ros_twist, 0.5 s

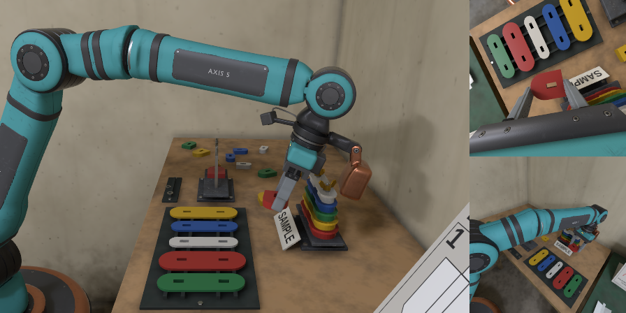R 808 -48 131, -33 0 -94, 1 100 0, 60. Camera 830 -779 465, -15 93 -33, 99 17 3

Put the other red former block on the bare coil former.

twist: {linear: {x: -0.132, y: 0.189, z: 0.061}, angular: {x: 0.00, y: 0.01, z: 0.19}}
gripper: {position: 0.049}
